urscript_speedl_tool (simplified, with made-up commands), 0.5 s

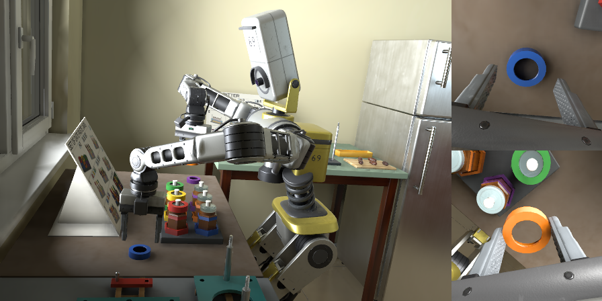R -81 362 1370, -1 100 1, -96 -1 28, 56. L -173 490 1013, 0 100 0, 100 0 5, 74. Base. Camera 544, 2 23 97, 99 -10 0

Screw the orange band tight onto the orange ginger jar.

right: speedl(in_tool([0.177, -0.145, 0.055, 0.00, 0.01, -0.83]), a=5)
right: rq_move(154)
left: speedl(in_tool([0.000, 0.000, 0.000, 0.00, 0.00, 0.00]), a=5)
left: rq_move(84)
set_base([0.000, 0.000, 0.000])
